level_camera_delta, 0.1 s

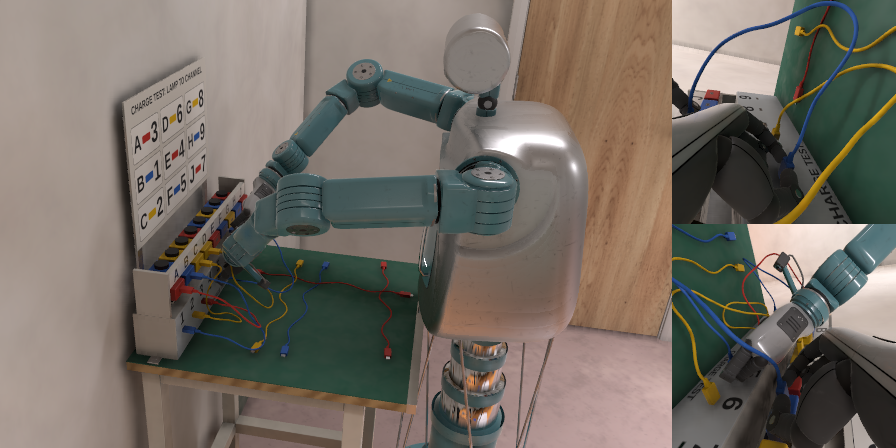R -206 701 1386, -63 78 2, -13 -8 -99, 3, tips 15 34 106, 18 59 109, 6 45 62. L -226 797 1337, -54 82 19, -22 7 -97, 3, tips 18 -34 107, 18 -59 108, 6 -45 63. Base. Camera 847, 2 43 90, 100 -5 0

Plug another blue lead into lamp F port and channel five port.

R499501500500500500497t501507496i502491495m500500500 L496500500500500500497t499483491i504517489m500500499
